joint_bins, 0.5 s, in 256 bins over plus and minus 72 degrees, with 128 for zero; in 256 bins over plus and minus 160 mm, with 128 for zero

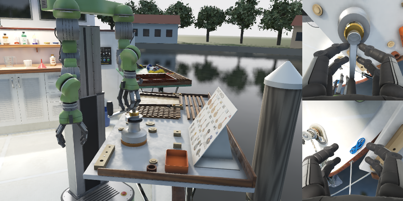R joints 32 -24 73 52 136 126 43, 412 -406 85, 0 0 -100, 49 87 0, 60, tips 18 -38 147, 18 38 147, -18 38 146, -18 -38 147. L joints -39 13 58 40 127 142 -15, 474 -133 192, -1 -5 -100, 100 1 -1, 19, tips 18 19 144, 18 -15 145, -18 -16 145, -18 18 146. Torso joints 848. Base. Camera 1275 -889 549, -63 73 -28, 75 66 2

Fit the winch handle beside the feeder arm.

128 128 128 128 128 128 128 122 128 128 128 128 128 128 128 128 128 128 128 128 139 119 151 118 120 138 93 63 128 132 130 128 119 129 128 120 129 128 134 129 128 128 128 128
